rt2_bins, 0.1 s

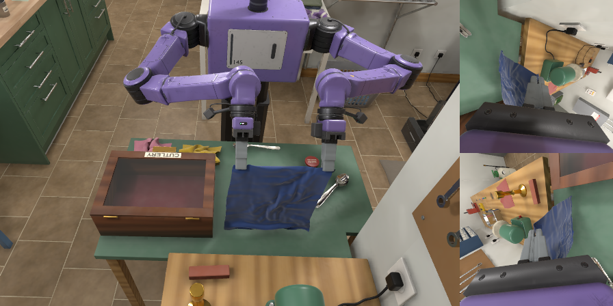R 598 -61 290, 66 0 -75, -75 0 -66, 2. L 598 169 291, 66 -1 -75, 75 0 66, 2. Base. Camera 1150 -117 931, -68 3 -73, 0 100 4

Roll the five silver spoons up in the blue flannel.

0 120 128 122 128 134 128 245 120 128 122 128 134 128 246 128 128 128
